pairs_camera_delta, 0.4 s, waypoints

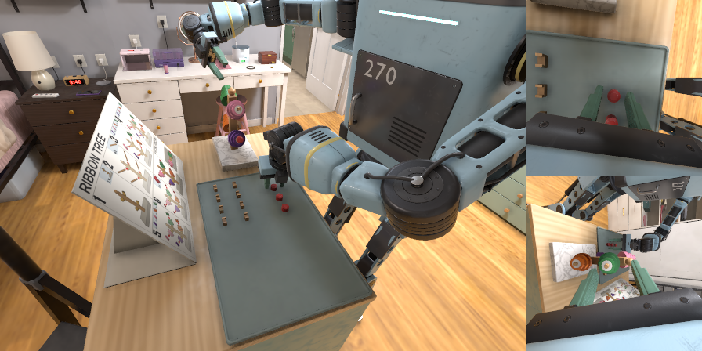R -144 -372 882, 54 81 -24, 35 -47 -81, 54. L 34 24 774, -10 53 84, 98 -9 17, 37. Base. Camera 530, 4 -78 -62

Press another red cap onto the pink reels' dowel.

R: position x=+0 y=+0 z=+0 | L: position x=+0 y=+4 z=+3 rotation rx=+0.0 ry=-0.1 rz=+0.0
